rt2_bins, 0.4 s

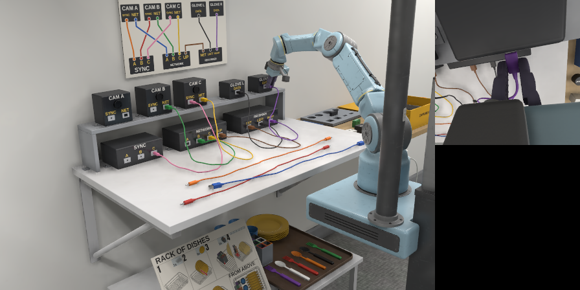R 762 -236 1047, 41 0 -91, 0 -100 0, 15. Base. Camera -603 1186 1401, 74 -60 -30, -64 -77 -4

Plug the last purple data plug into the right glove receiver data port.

0 135 128 127 128 128 128 255 128 128 128
